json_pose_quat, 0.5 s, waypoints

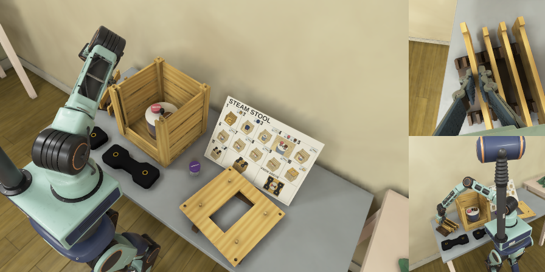R 559 449 88, 38 16 -91, 39 -92 0, 8. Base. Camera -162 -535 1116, 55 32 -78, 56 -82 6
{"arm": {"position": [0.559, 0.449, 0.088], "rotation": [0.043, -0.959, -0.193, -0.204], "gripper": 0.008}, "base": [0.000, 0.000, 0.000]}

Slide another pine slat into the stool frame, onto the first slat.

{"arm": {"position": [0.529, 0.379, 0.274], "rotation": [-0.019, -0.974, 0.089, -0.208], "gripper": 0.000}}
